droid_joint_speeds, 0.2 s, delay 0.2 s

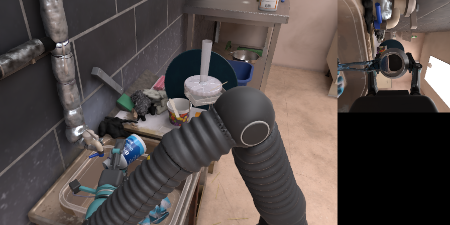R joints -30 20 120 -80 105 46, 509 4 741, 23 -97 10, 6 11 99, 59. Torso joints 151. Camera 217 509 1261, 25 -79 -56, -95 -32 2

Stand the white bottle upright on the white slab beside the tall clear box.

[0.00, 0.00, 0.00, 0.00, 0.00, 0.00, 0.48, 0.000]
